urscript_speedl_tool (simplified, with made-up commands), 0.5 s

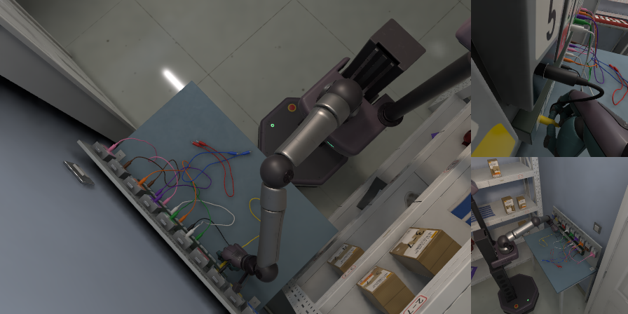R -42 1419 -189, -26 89 -38, -68 10 72, 0, tips 14 38 105, 18 59 108, 7 45 63, -10 43 56, -22 42 51. Base. Camera 1497, 0 99 15, 100 0 0

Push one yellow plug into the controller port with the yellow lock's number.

speedl(in_tool([-0.051, -0.001, -0.060, 0.00, 0.00, 0.00]), a=5)
rq_move(229)
set_thumb([-0.009, -0.070, 0.048])
set_index([-0.016, 0.070, 0.045])
set_middle([-0.002, -0.002, 0.022])
set_ring([0.001, -0.006, 0.019])
set_little([0.001, -0.005, 0.013])
set_base([0.002, 0.000, -0.001])
